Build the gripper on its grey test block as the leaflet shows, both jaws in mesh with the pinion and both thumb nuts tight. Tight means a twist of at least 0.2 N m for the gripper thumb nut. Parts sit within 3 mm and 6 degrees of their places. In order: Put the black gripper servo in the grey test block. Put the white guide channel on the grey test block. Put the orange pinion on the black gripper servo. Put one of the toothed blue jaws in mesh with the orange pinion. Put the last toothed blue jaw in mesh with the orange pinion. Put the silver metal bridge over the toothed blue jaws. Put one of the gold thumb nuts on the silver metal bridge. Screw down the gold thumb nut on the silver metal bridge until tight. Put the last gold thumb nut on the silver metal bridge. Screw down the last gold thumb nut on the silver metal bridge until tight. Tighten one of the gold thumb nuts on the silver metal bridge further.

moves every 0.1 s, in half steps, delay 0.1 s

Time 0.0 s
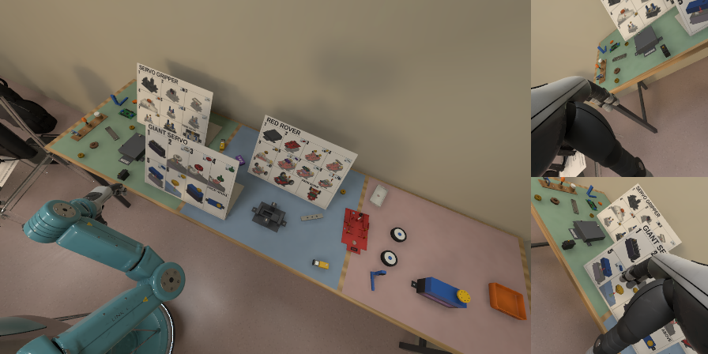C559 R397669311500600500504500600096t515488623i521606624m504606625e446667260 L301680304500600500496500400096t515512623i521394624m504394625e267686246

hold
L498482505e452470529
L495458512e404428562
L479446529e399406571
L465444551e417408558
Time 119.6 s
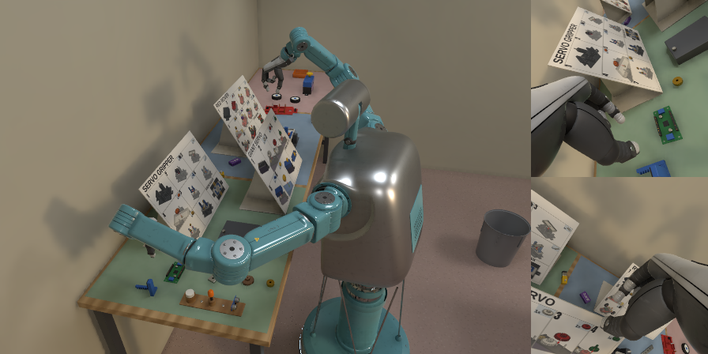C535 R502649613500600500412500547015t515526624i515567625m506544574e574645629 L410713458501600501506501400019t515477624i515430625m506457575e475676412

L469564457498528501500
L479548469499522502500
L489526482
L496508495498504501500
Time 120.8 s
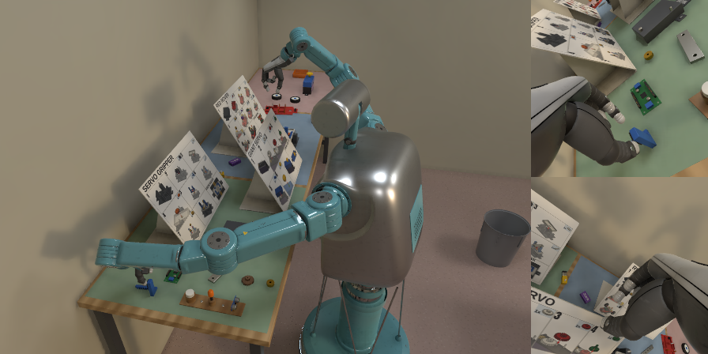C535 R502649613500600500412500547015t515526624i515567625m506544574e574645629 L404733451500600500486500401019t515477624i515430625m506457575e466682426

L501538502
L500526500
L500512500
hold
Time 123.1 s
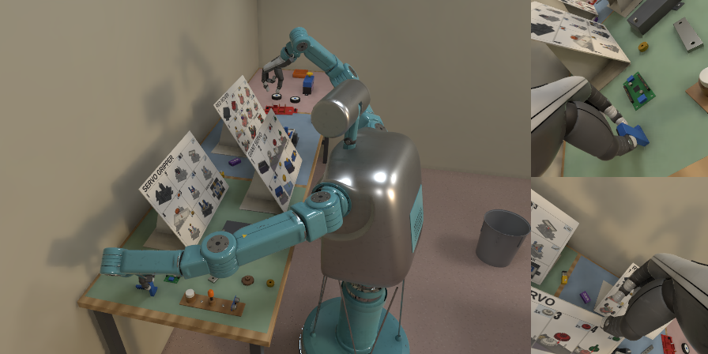C535 R502649613500600500412500547015t515526624i515567625m506544574e574645629 L404741452500600500486500401006t515469624i516441625m506456569e466686427

L502446508500494500500m500500497e507472479
L505430517500490500500
L511420530500480500500
L513416546500472500500
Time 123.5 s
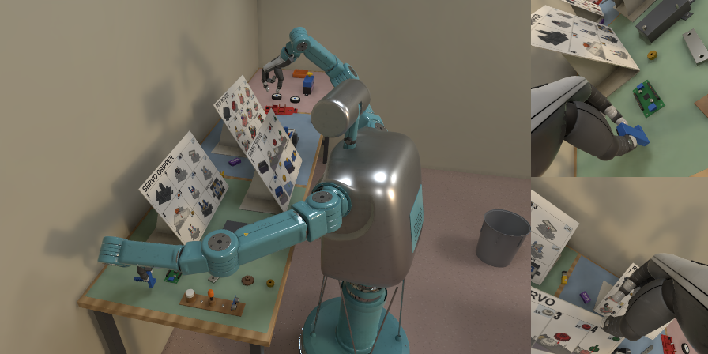C535 R502649613500600500412500547015t515526624i515567625m506544574e574645629 L405728455500600500492500400006t515469624i516441625m506456565e469680420

L515418554500466500500
L516424556502464499500
L518428555502464499500
L518430555502464499500
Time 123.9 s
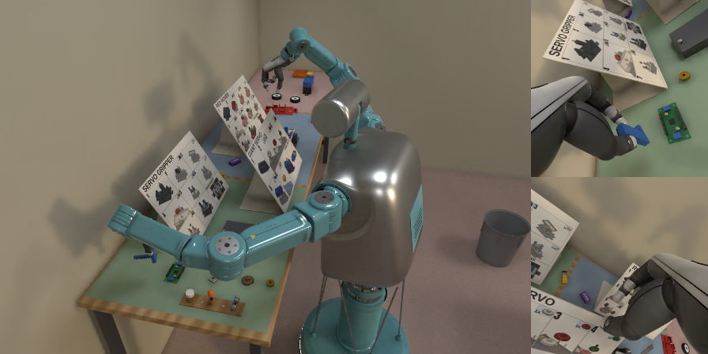C535 R502649614500600500412500547015t515526624i515567625m506544574e574645629 L407713464500600499513499401006t515469624i516440625m506456565e472676415

L515432554500464500500e503472497
L516432556500464500500
L516430556502466499500
L516430556502466499500
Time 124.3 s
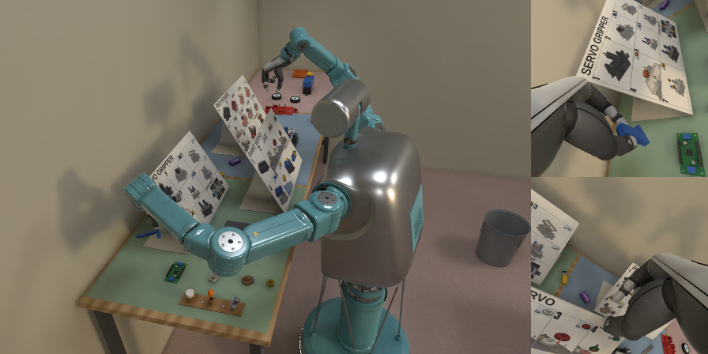C535 R502649613500600500412500547015t515526624i515567625m506544574e574645629 L411698476500600499539499408006t515469624i516440625m506456565e473671414

L516432556502464499500
L518432555500464500500
L516430556500464500500
L515432554500466500500
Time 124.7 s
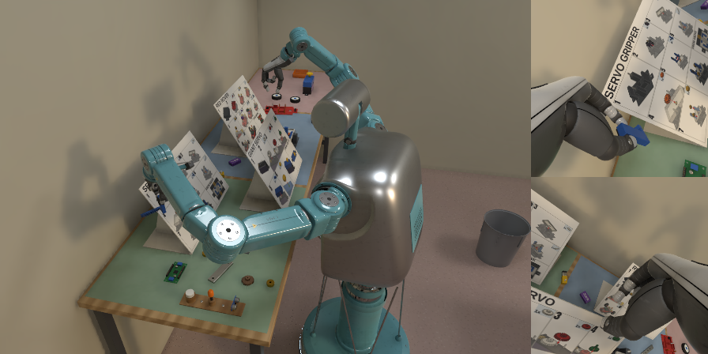C535 R502649613500600500412500547015t515526624i515567625m506544574e574645629 L414683488500600500561500421006t515469624i516441625m506456565e471665420

L513440548500468500500e493454541
L511450540500474500500
L506470523501484502500
hold
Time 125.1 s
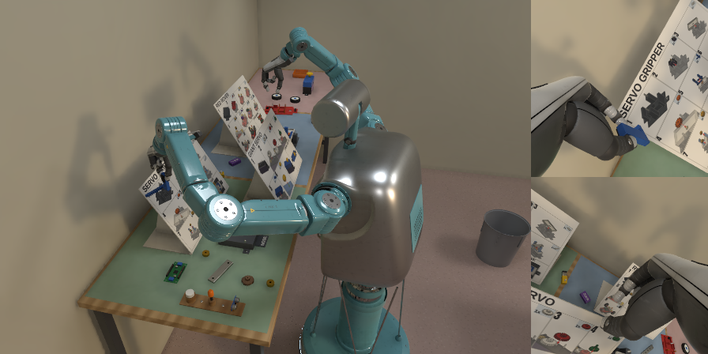C535 R502649613500600500412500547015t515526624i515567625m506544574e574645629 L417670498500600500578500437006t515469624i516441625m506456565e468656429

L499500498500500500500
hold
B500499500
B500492496
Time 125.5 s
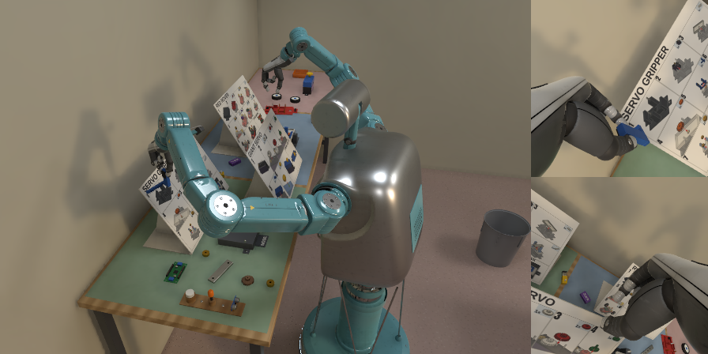C535 R502649613500600500412500547015t515526624i515567625m506544574e574645629 L417669499500600500579500439006t515469624i516441625m506456565e468655429

B501480489
B502467481
B502455475
B502446470
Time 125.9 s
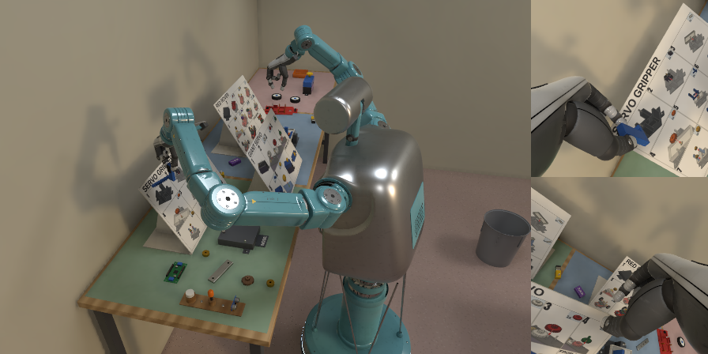C535 R509649623500600500413500550015t515526624i515567625m506544574e582645637 L420669511500600500577500436006t515469624i516441625m506456565e470655440

B502441467
B502439466
B502441467
B502447470
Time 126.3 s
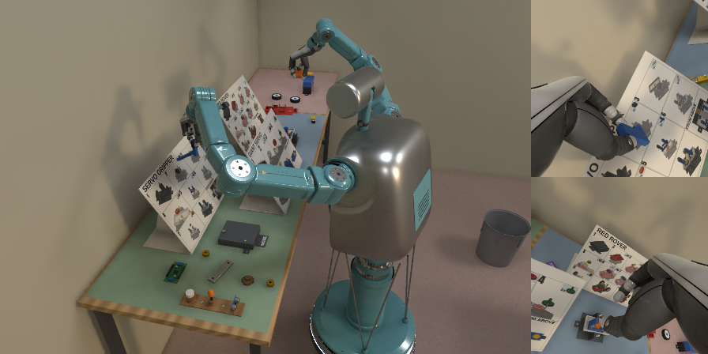C535 R537649657500600500419500559015t515526624i515567625m506544574e614645664 L437669556500600500570500428006t515469624i516441625m506456565e478655483

L499500498 B501456475
B501467481
B501479488
B501491495
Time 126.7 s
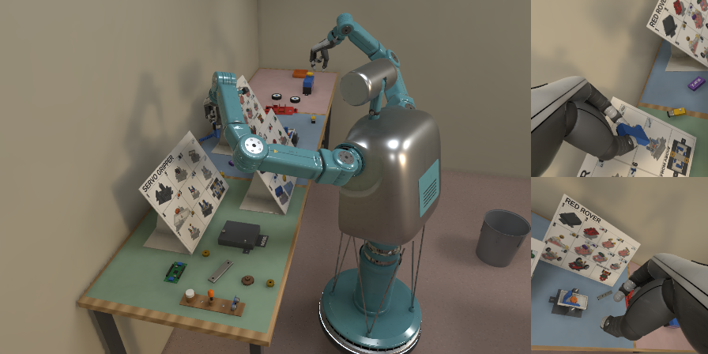C535 R555649675500600500423500564015t515526624i515567625m506544574e629645675 L449669581500600500565500424006t515469624i516441625m506456565e484655502

B502492495
B506482489
B509467481
B512455474
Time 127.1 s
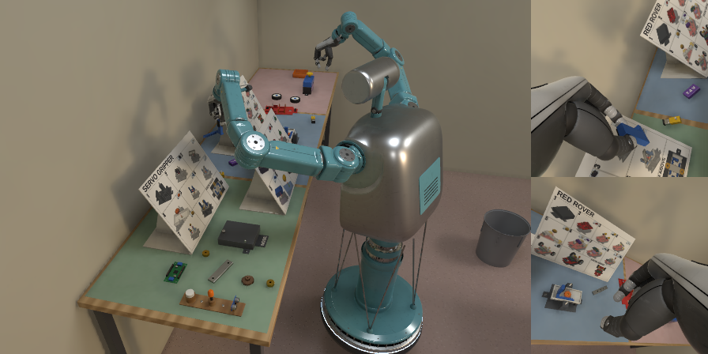C535 R560648679500600501425500566015t515526624i515567625m506544574e635645680 L451669588500600500563500422006t515469624i516441625m506456565e486655510

Lt500492498i501505499m500499500 B514446469
B515442466
B515442465
B514444467
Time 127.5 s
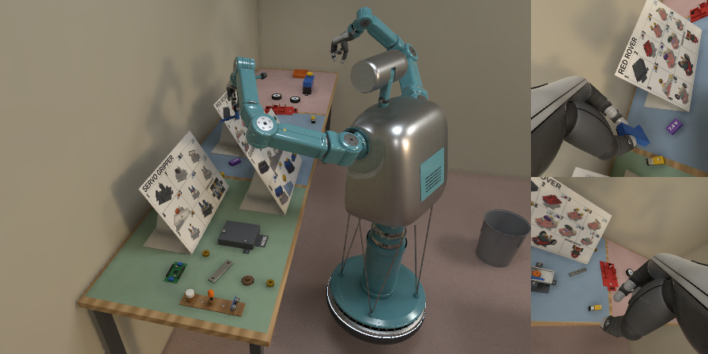C535 R584649706500600500431500573015t515526624i515567625m506544574e657645698 L467669625500600500556500417006t515468624i516440626m506456565e493655542

B512450471
B510459476
B508470482
B505482489
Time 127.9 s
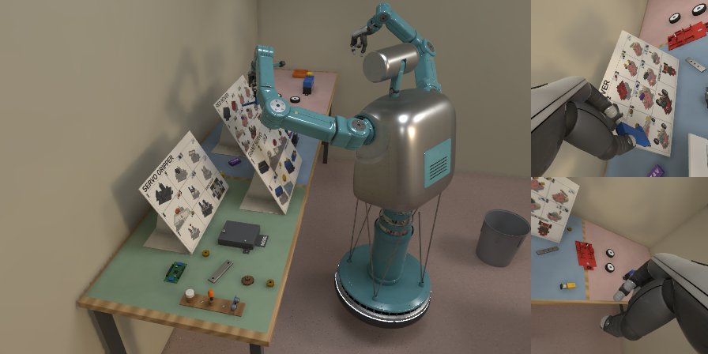C535 R610649729500600500438500579015t515526624i515567625m506544574e682645714 L486669659499600500548500412005t515468624i516439626m506455565e504655574

hold
hold
hold
hold
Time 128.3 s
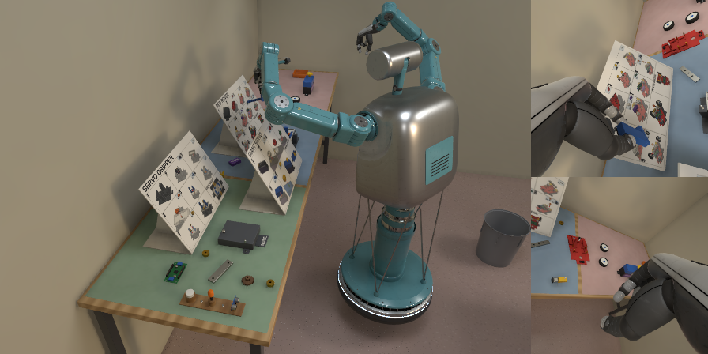C535 R615649733500600500440500580015t515526624i515567625m506544574e687645717 L490669665500600500546500411005t515468624i516439626m506455565e507655580

hold
Lt502494498i501507498
hold
hold
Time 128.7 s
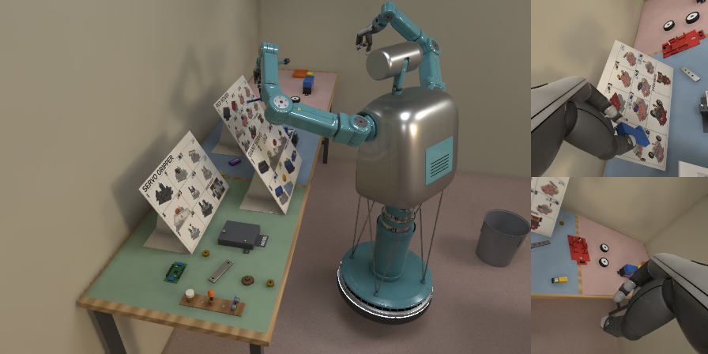C535 R615649733500600500440500580015t515526624i515567625m506544574e687645717 L490669665500600500546500411005t515468624i516439626m506455565e507655580

hold
L518518520500488500500
L538536539500476500500
L552548554500468500500
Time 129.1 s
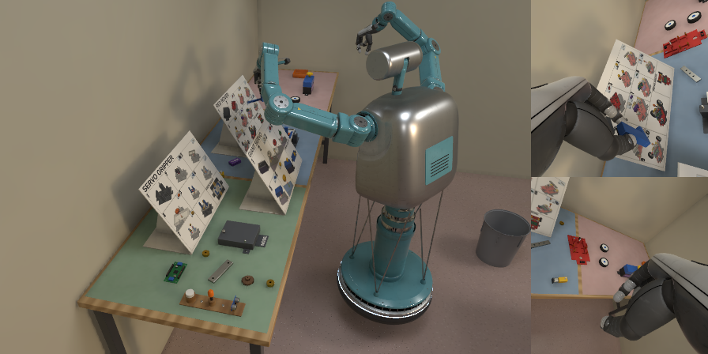C535 R615649732500600500440500580015t515526624i515567625m506544574e687645717 L491670666500600500549500413005t516468624i516439626m506455565e507655581

L556554559500462500500
L559558562500462500500
L559558562500462500500e519496574
L561556562500460500500e527494580
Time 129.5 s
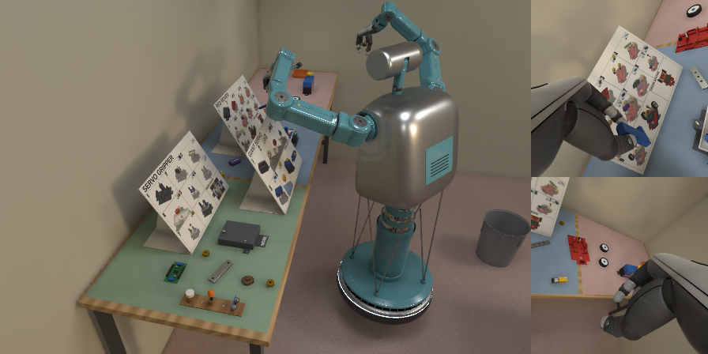C535 R615649733500600500440500580015t515526624i515567625m506544574e687645717 L502681679500600500570500428005t516468624i516439626m506455565e508656592

L561556562500460500500e532502585
L559560562500460500500e540508593
L557564563502462499500t500494499e547514593
L555572562502462501500
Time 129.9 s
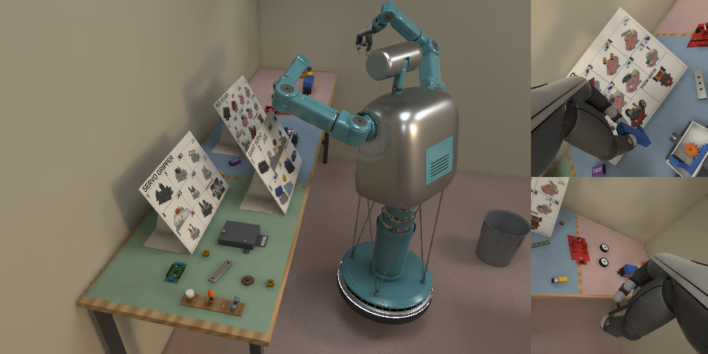C535 R615649733500600500440500580015t515526624i515567625m506544574e687645717 L515694692500600499587499452005t516468624i516439626m506455565e515656611

L547582555501466502500
L528592542500476500500
L509594524500486500500
L496582509e507536517
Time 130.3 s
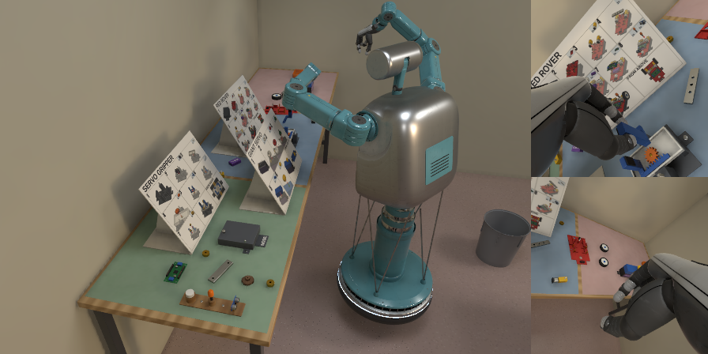C535 R615649733500600500440500580015t515526624i515567625m506544574e687645717 L525711704500600499596500474006t516468624i516439626m506455565e525663628

L493560504502498499500
L494532502
hold
hold
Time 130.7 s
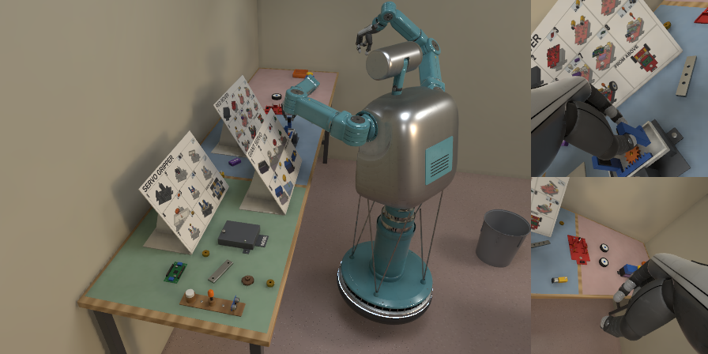C535 R615649733500600500440500580015t515526624i515567625m506544574e687645717 L524724705500600500597500477006t516468624i516439626m506455565e525670630

hold
L500504500497500505500
L500510500493500510500
L502514499492500508500
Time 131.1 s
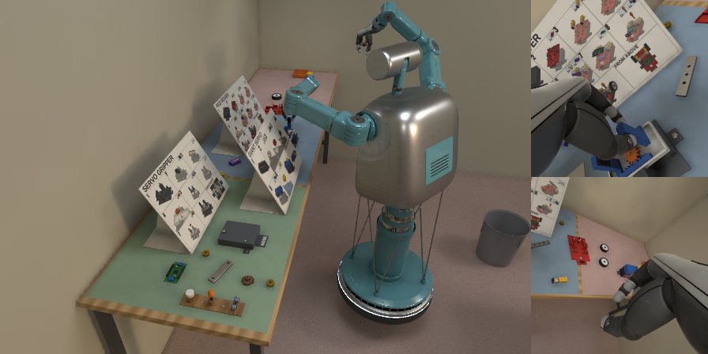C535 R615649733500600500440500580015t515526624i515567625m506544574e687645717 L523725705499600499597501477006t516468624i516439626m506455565e526670630

L502512499495500505500
L500510500
L500510500
L500510500
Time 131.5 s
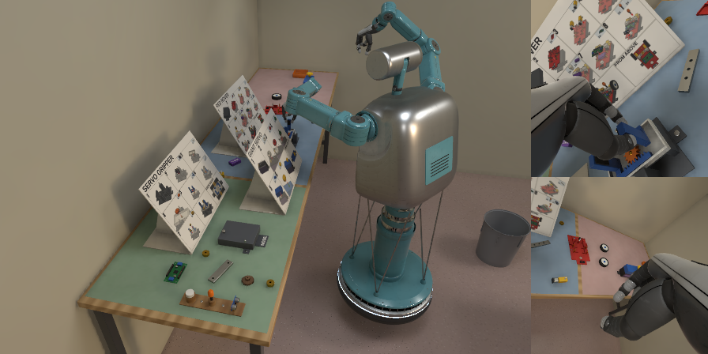C535 R615649733500600500440500580015t515526624i515567625m506544574e687645717 L523728705494600495597504477006t516468624i516439626m506455565e528671632

L500510500
hold
hold
hold
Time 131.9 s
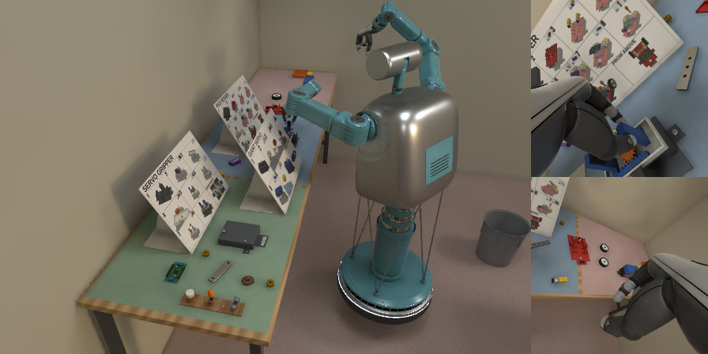C535 R615649733500600500440500580015t515526624i515567625m506544574e687645717 L523729705494600496597505477006t516468624i516439626m506455565e528672632

Lt500497499i500504499
Lt500499500i500501500
Lt500501500i500499500
Lt500502500i500498500
Lt500502500i500498500
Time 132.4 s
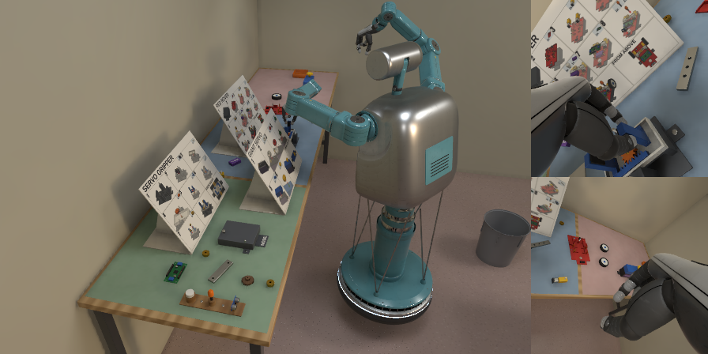C535 R615649733500600500440500580015t515526624i515567625m506544574e687645717 L523729705494600496597504477007t515469624i516439626m506455565e528672632

Lt500503500i500497500
Lt500504500i500495500m500501503
Lt500503500m500501505
Lm500500504
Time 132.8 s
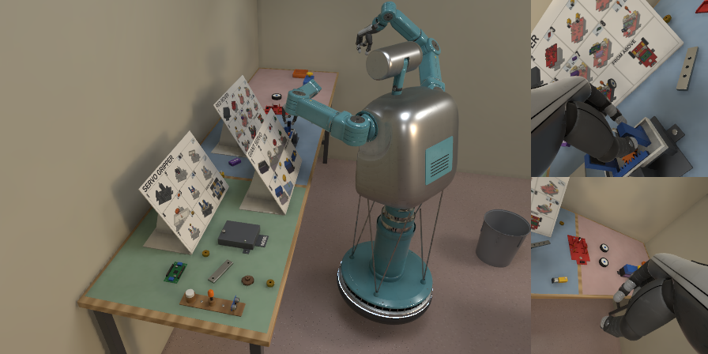C535 R615649733500600500440500580015t515526624i515567625m506544574e687645717 L523729705494600496597504477012t515472624i516435626m506456565e528672632

Li499499500m500499504
L500496500m500499503
L500490500
L500478500m500500502
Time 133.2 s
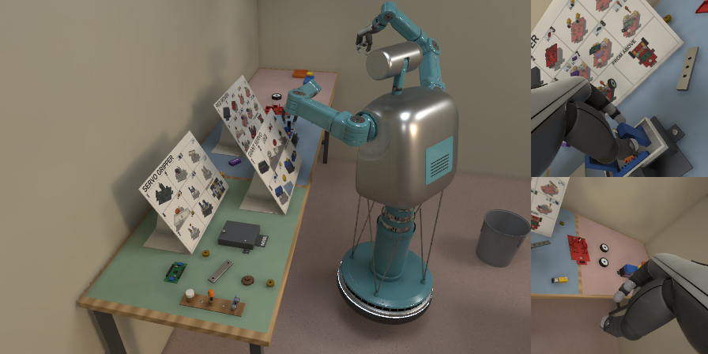C535 R615649733500600500440500580015t515526624i515567625m506544574e687645717 L523729705494600495597504477015t515474624i515432626m507456571e528672632

L500464500m500500502
L500452500
L500446500
L500456500m500501501
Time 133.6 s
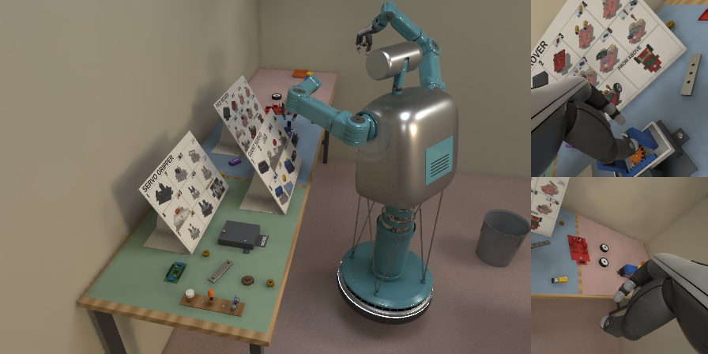C535 R615649733500600500440500580015t515526624i515567625m506544574e687645717 L524722705494600496597504477015t515474624i515432626m507456573e528669632

L500478500
hold
hold
hold
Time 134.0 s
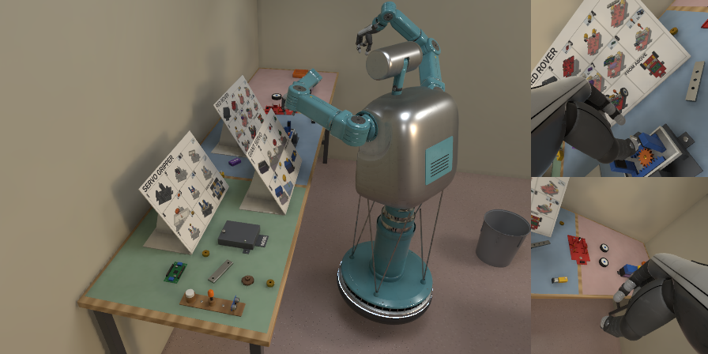C535 R615649733500600500440500580015t515526624i515567625m506544574e687645717 L524716705494600495597504477014t515474624i515432626m507457574e528666631

Rt500496501i499506502
Rt500485502i499518502
Rt500472501i499530500
Rt500468498i500531497
Rt500475496i501522496
Rt500486497
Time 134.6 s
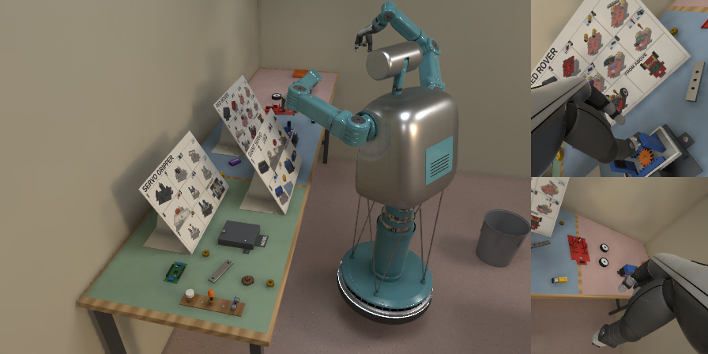C535 R615649733500600500440500580052t515502626i514595626m506544574e687645717 L524716705494600496597504477014t515474624i515432626m507457574e528666631

hold
Ri500501500
hold
hold
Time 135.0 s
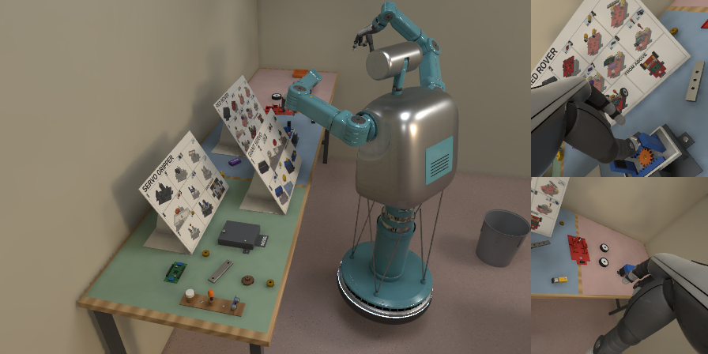C535 R615649733500600500440500580072t515488623i515606623m506544574e687645717 L524716705494600496597504477014t515474624i515432626m507457574e528666631

R499516502500502500500t500504501i500488502 L495470489499506498500e490478486
R495530505500504500500t500510502 L489440474499512496500e475458463
R497524503t500512501i500489501 L479424454501522496500
R498510501t500512499i500491495 L470422438501530496500
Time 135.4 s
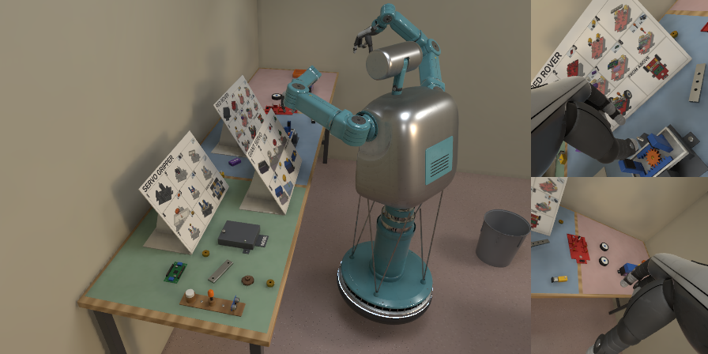C535 R614652733500600500441500581063t515492624i515597626m506544574e688647717 L523710703495600496596503473014t515474624i515432626m507457574e525662628

Rt500510495i500488488 L466420431501534496500
Rt500510489i500487483 L467420428501534496500
Rt501512484i501489487 L472420429501534496500
Rt501510486i501491493 L476418430499532496500
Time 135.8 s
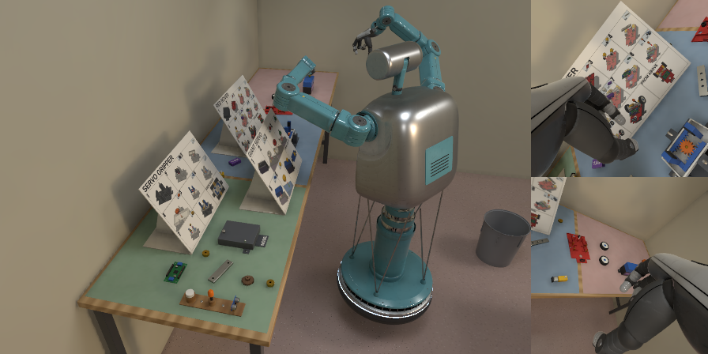C535 R614653733500600500441500581041t515507620i515581615m506544574e688647717 L516693689497600498587502451014t515474624i515432626m507457574e514655609

Rt501510491i501497498 L483414432499530498500e483476424
Rt500504496i501497499 L489412437501528498500e490474428
Rt500504499 L497410438501524498500
Rt500501499i500497499 L502410441499520498500
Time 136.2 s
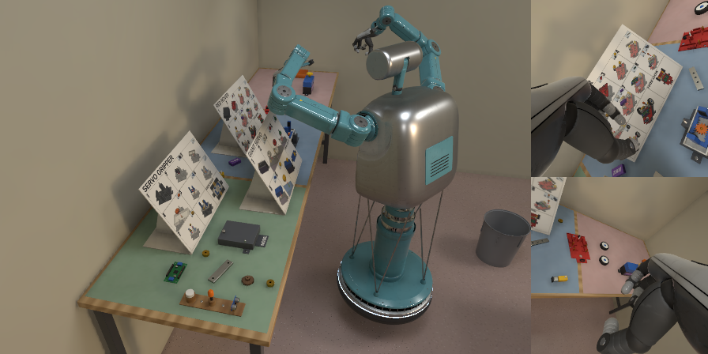C535 R614653733500600500441500581025t517519606i517574608m506544574e688647717 L512673672498600500572501431014t515474624i515432626m507457574e510649588

Rt500506499i500494498m501500498 L508408446499518498500
Rt500501500i499500500m501500500 L511412451499516498500
Rt500503500i500496500m500500499 L510430462499512498500
Rt500499501i499503501m500500501 L507450473499508498500
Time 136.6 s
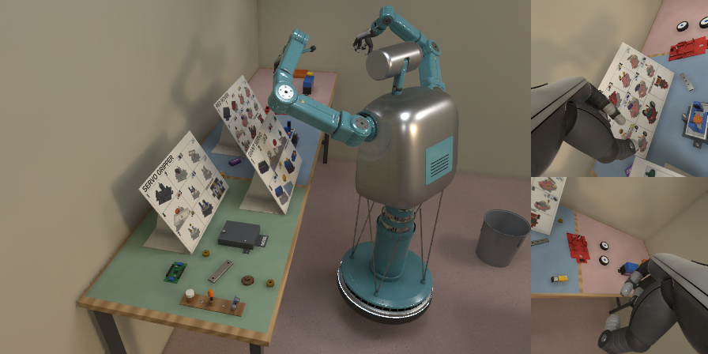C535 R614653733500600500441500581019t516522606i517570606m506544573e688647717 L514656662499600500563501422014t515474624i515432626m507457574e511645584

L504474484
hold
L500500500
hold
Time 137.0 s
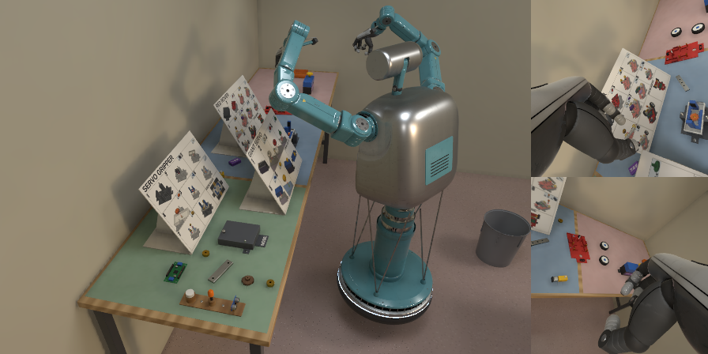C535 R614653733500600500441500581021t516522606i517572607m506544574e688647717 L515649658500600500560500420014t515474624i515432626m507457574e512643582

B500501501
B497506507
B493515520
B488525534
B483534547
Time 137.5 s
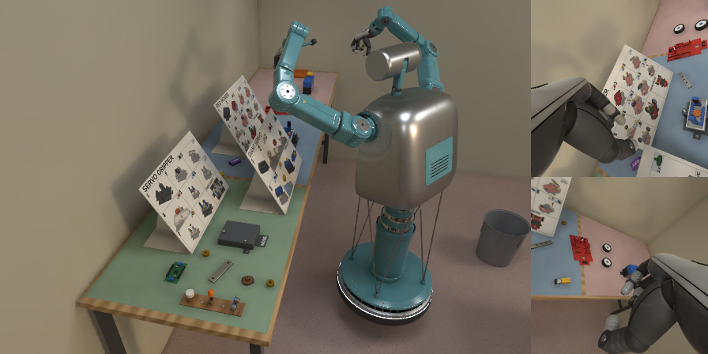C535 R609654730500600500439500579021t516522606i517572607m506544574e683647716 L513649653500600499563500422014t515474624i515432626m507457574e511643576

B479542557
B475547565
B473551570
B472552573
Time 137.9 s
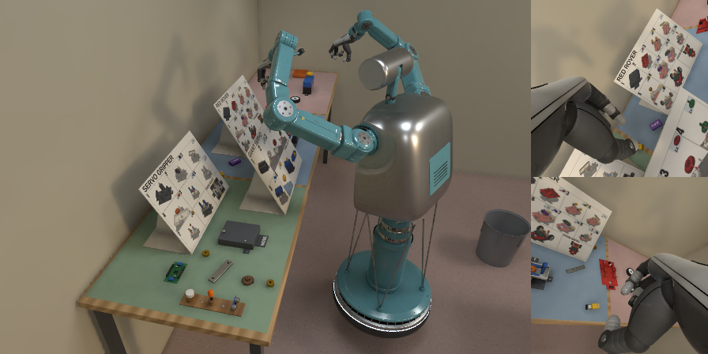C535 R573653700500600500425500566021t516522606i517572607m506544574e644647697 L493649605500600500577500436014t515474624i515432626m507457574e507643523

B473551572
B475548567
B477543560
B481537552
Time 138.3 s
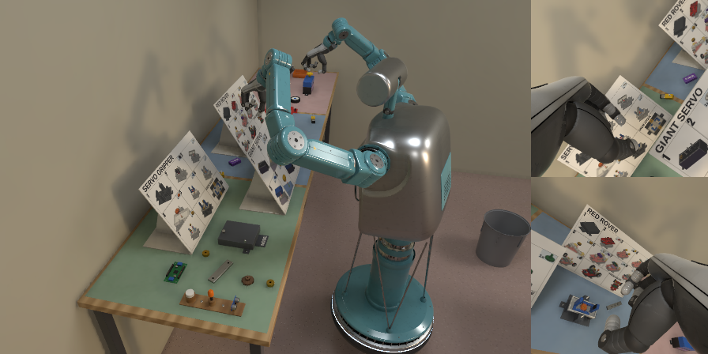C535 R542653659500600500412500548021t516522606i517572607m506544574e613647673 L484649549500600500589500453014t515474624i515432626m507457574e515643474

L503498503 B486529541
B491519527
B495509513
B499506507
